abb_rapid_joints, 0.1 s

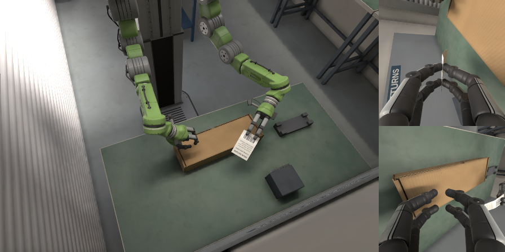R joints 5 14 66 24 77 -122 -40, 622 -97 1008, 9 56 -82, 6 82 57, 14, tips 19 -15 147, 18 15 147, -18 15 147, -18 -15 147. L joints 16 15 43 47 91 -93 -40, 709 152 1057, 54 -75 -38, -23 30 -93, 0, tips 18 7 146, 18 -5 146, -18 -6 146, -18 6 146. Torso joints 748. Base. Camera 1005 -302 1936, -43 22 -88, 37 93 4
T_ROB_R: MoveAbsJ [4.6,13.9,66.2,23.9,77.4,-122.2,-40.0], vmax, fine, tool0;
T_ROB_R: g_MoveTo 14.1;
T_ROB_R: Set_thumb [18.6,-15.3,146.8];
T_ROB_R: Set_index [18.4,14.9,146.7];
T_ROB_R: Set_middle [-18.4,14.9,146.7];
T_ROB_R: Set_ring [-18.4,-14.7,146.6];
T_ROB_L: MoveAbsJ [16.2,15.1,42.6,46.8,90.9,-93.3,-40.3], vmax, fine, tool0;
T_ROB_L: g_MoveTo 0.0;
T_ROB_L: Set_thumb [18.3,6.8,146.0];
T_ROB_L: Set_index [18.4,-5.0,146.2];
T_ROB_L: Set_middle [-18.4,-5.7,146.5];
T_ROB_L: Set_ring [-18.4,6.0,146.2];
Set_torso [748.4];
Set_base [0.0,0.0,0.0];

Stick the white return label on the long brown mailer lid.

T_ROB_R: MoveAbsJ [2.7,22.0,59.9,18.6,82.1,-123.3,-42.9], vmax, fine, tool0;
T_ROB_R: g_MoveTo 14.5;
T_ROB_R: Set_middle [-18.4,15.1,146.8];
T_ROB_R: Set_ring [-18.4,-15.0,146.7];
T_ROB_L: MoveAbsJ [16.0,20.7,39.9,40.0,104.0,-109.8,-42.7], vmax, fine, tool0;
T_ROB_L: Set_thumb [18.3,-0.7,142.4];
T_ROB_L: Set_index [18.4,7.6,140.2];
T_ROB_L: Set_middle [-18.4,7.7,140.3];
T_ROB_L: Set_ring [-18.4,-6.3,140.7];
Set_base [-0.2,-0.1,0.0];
